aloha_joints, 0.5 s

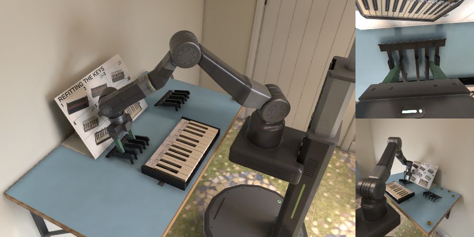R joints -33 61 59 9 73 29, 568 296 42, -26 0 -96, 2 -100 0, 77. Torso joints 456. Base. Camera -75 1109 1004, 35 -70 -63, -89 -45 1
[-0.584, 1.062, 1.027, 0.149, 1.280, 0.509, 0.70, 0.456, 0.000, 0.000, 0.000]

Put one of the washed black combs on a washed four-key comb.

[-0.583, 0.967, 0.998, 0.144, 1.404, 0.527, 0.61, 0.456, 0.000, 0.000, 0.000]
